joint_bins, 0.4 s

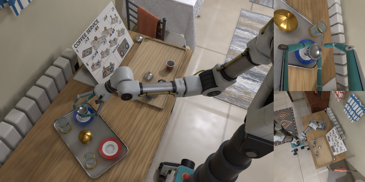R joints 18 6 -32 81 15 -47 59, 695 -4 85, 62 37 -69, 74 -57 36, 50, tips 0 -35 199, 21 12 198, -30 17 199. Torso joints 513. Base. Camera 263 473 1049, 18 -57 -80, -93 -37 5

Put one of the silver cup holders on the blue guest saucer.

127 127 128 122 128 134 127 51 128 128 128 128 128 128 128 128 128 128 128 128 128
